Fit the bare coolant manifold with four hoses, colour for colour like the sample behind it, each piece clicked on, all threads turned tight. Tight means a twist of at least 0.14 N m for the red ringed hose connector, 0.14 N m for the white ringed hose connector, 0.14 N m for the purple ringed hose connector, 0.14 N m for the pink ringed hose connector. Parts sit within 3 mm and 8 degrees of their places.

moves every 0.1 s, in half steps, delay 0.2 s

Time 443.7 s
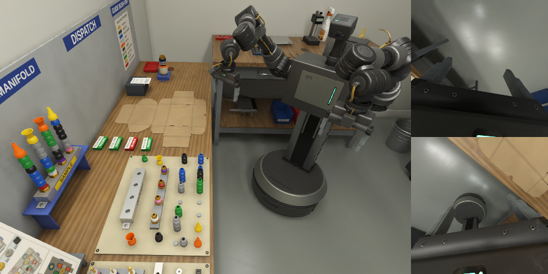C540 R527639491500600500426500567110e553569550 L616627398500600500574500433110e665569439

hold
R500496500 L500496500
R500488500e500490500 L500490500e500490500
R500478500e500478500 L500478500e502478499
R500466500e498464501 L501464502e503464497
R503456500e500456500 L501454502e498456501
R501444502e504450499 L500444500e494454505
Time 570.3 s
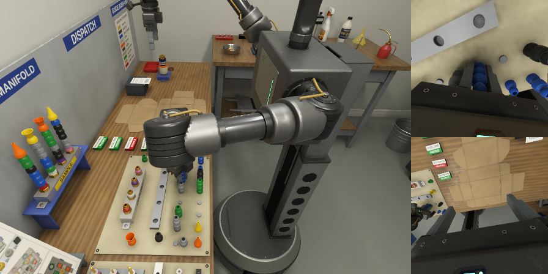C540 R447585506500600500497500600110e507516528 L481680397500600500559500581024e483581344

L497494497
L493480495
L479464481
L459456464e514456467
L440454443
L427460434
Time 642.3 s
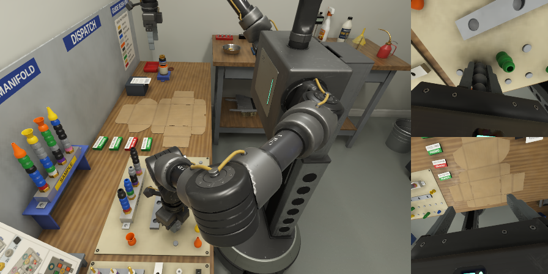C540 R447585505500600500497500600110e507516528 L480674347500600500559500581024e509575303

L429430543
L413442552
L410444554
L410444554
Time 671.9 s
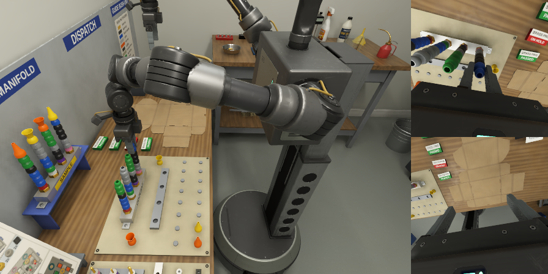C540 R447585506500600500497500600110e507516528 L439642399500600500502500600023e484552361

L500500500499500498513
hold
hold
L500500500
L500496500
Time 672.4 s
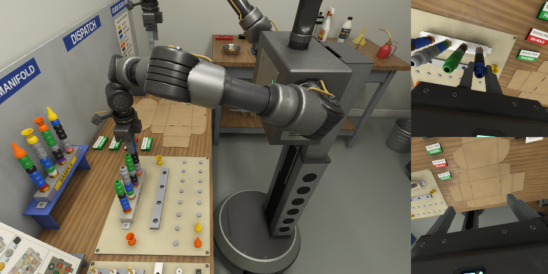C540 R447585506500600500497500600110e507516528 L439642399500600500502500600036e484552361

L500478500
L503456497
L511434488500504500500
L525430474500510500503
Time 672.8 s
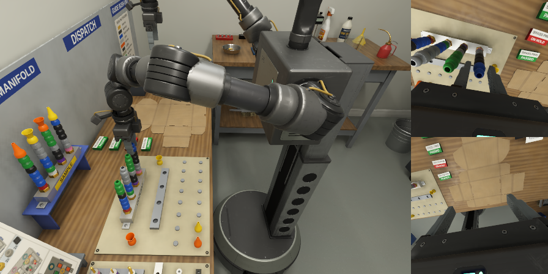C540 R447585506500600500497500600110e507516528 L439639399500600500502500600036e485550362

L546462452500516500500
L565506431500516500500
L574536417500516500500
L575544415500516500500
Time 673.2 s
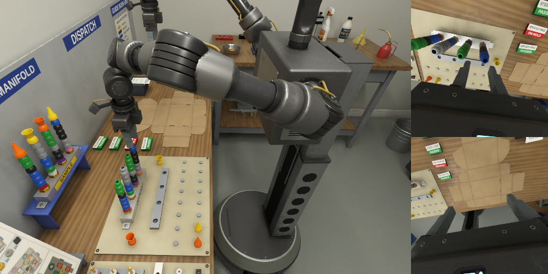C540 R447585506500600500497500600110e507516528 L444630394500600500509500600039e490543351

L574542417502516499500
L576542419502516499500e540512404
L577542421500516500500
L576542419499516498500
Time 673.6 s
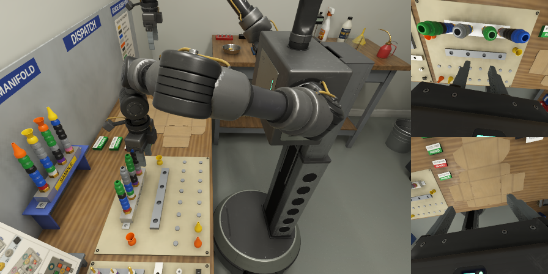C540 R447585505500600500497500600110e507516528 L458638378500600500519500598039e496546331

L577542418499516498500
L574542417499516498500
L576542419500516500500
L574540420500516500500e564554411
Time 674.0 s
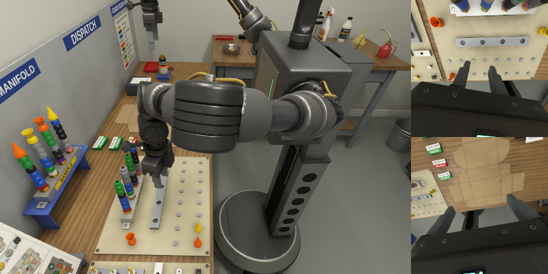C540 R447585506500600500497500600110e507516528 L472646363500600500529500596039e505550315

L576540419500516500500e572556412
L576542419500516500500e577550421
L568540425500516500500
L560534435499516498500
